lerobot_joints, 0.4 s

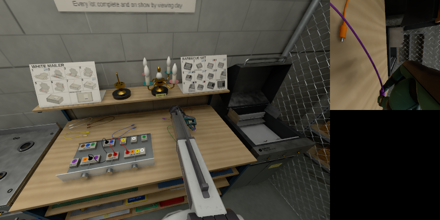R joints 8 82 253 -55 -105 53, 661 -246 85, -69 -19 -69, 20 -98 7, 0, tips 14 40 123, 16 63 122, 6 35 79, -8 30 70, -17 31 62. Torso joints 692. Base. Camera 39 151 825, 77 -18 -61, -23 -97 0
{"j1.pos": 8.0, "j2.pos": 81.7, "j3.pos": 253.1, "j4.pos": -55.1, "j5.pos": -104.6, "j6.pos": 52.7, "grip.pos": 0, "thumb_x.pos": 13.7, "thumb_y.pos": 40.0, "thumb_z.pos": 122.6, "index_x.pos": 16.0, "index_y.pos": 63.0, "index_z.pos": 122.3, "middle_x.pos": 6.5, "middle_y.pos": 34.6, "middle_z.pos": 78.6, "ring_x.pos": -7.9, "ring_y.pos": 30.0, "ring_z.pos": 69.9, "little_x.pos": -16.9, "little_y.pos": 30.8, "little_z.pos": 62.1, "t1.pos": 692.4, "forward.pos": 0.0, "left.pos": 0.0, "turn_left.pos": 0.0}

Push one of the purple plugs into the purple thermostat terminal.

{"j1.pos": 9.2, "j2.pos": 87.6, "j3.pos": 184.7, "j4.pos": -50.4, "j5.pos": -100.2, "j6.pos": 58.1, "grip.pos": 0, "thumb_x.pos": 12.6, "thumb_y.pos": 49.2, "thumb_z.pos": 119.8, "index_x.pos": 17.1, "index_y.pos": 57.0, "index_z.pos": 121.3, "middle_x.pos": 6.3, "middle_y.pos": 33.5, "middle_z.pos": 77.0, "ring_x.pos": -7.9, "ring_y.pos": 29.0, "ring_z.pos": 67.5, "little_x.pos": -16.5, "little_y.pos": 30.8, "little_z.pos": 62.1, "t1.pos": 692.4, "forward.pos": 0.2, "left.pos": 0.0, "turn_left.pos": 0.0}
